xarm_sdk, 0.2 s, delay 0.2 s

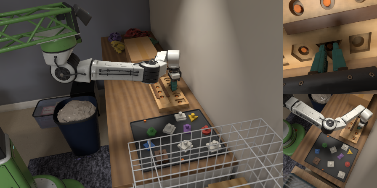R 950 42 50, 0 0 -100, 32 95 0, 17. Base. Camera 213 -928 852, 38 73 -57, 86 -50 -7
arm.set_servo_cartesian([950.3, 42.2, 49.8, -179.9, -0.1, 161.1])
arm.set_gripper_position(151)
base.move(0.0, 0.0, 0.0)

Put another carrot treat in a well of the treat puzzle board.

arm.set_servo_cartesian([924.0, 1.3, 85.4, -179.9, 0.0, 153.5])
arm.set_gripper_position(214)
